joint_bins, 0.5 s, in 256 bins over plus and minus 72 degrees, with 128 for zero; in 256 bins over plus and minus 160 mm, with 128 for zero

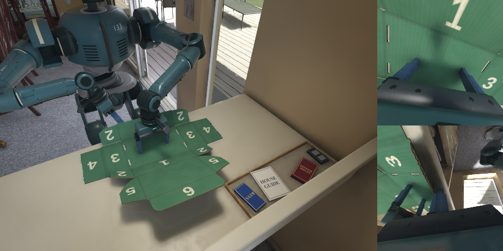R joints 75 44 -90 137 -127 69 8, 351 -49 53, 34 38 -86, -94 9 -33, 0. L joints 93 13 -108 80 -84 73 -114, 492 26 15, 1 0 -100, 1 -100 0, 99. Torso joints 398. Base. Camera 1060 -176 646, -63 40 -66, 51 86 3

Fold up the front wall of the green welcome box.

132 126 134 106 151 122 107 10 128 128 128 128 128 128 128 232 128 128 128 128
